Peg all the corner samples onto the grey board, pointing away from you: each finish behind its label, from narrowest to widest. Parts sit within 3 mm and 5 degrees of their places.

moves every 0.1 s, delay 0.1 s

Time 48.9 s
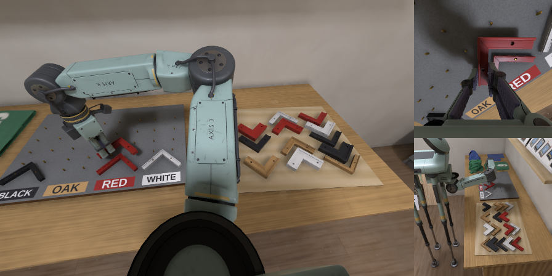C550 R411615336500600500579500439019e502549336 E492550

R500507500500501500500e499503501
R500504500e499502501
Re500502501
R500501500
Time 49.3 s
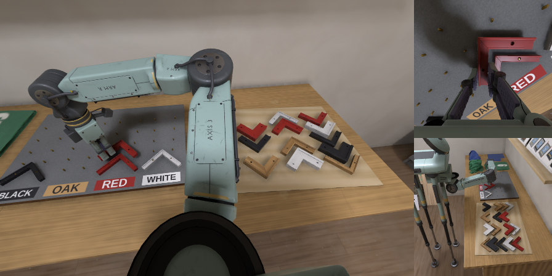C550 R411617335500600500578500438019e502550337 E492550

hold
hold
R500501500
R500503500
R500505500
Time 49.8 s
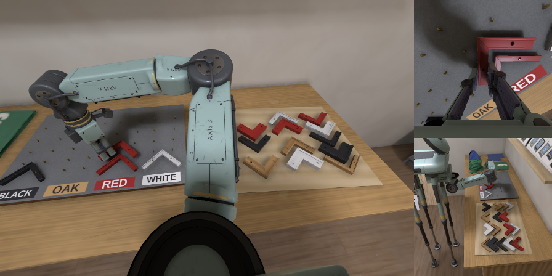C550 R411618335500600500579500438019e502551337 E492550

R500505500
R500505500
R500505500
R500505500
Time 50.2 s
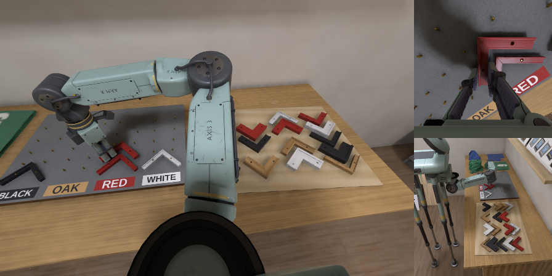C550 R411620336500600500579500438019e502552337 E492550

R500505500
R500504500
R500504500
hold
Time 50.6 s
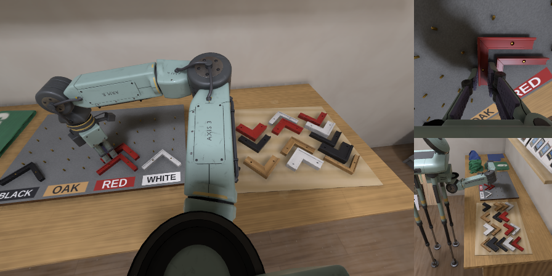C550 R411622336500600500579500438019e501552338 E492550

hold
R500500500
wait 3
R500500500500500500510
R500500500500500500504
hold
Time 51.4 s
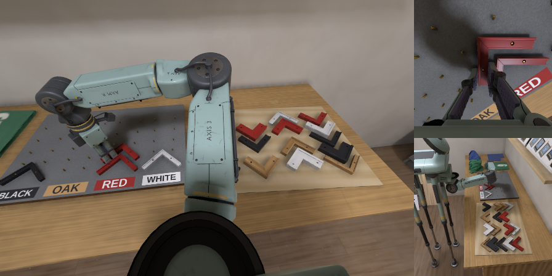C550 R411622336500600500579500438022e501552337 E492550

hold
R500499500
R500497500
R500492500
R500487500
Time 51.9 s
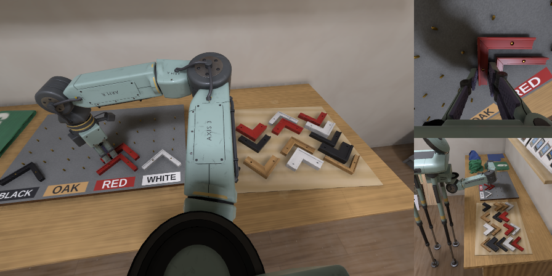C550 R411621335500600500579500438023e502552337 E492550

R501483500500499500497
R504482501500498500500
R511483502500495500500
R522487502500490500500
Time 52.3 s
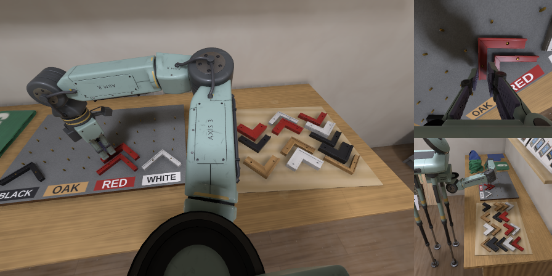C550 R412614336500600500580500440020e504548336 E492550

R535491503500484500500
R548496505500479500500
R558499506500474500500
R565501505500471500500e563515484
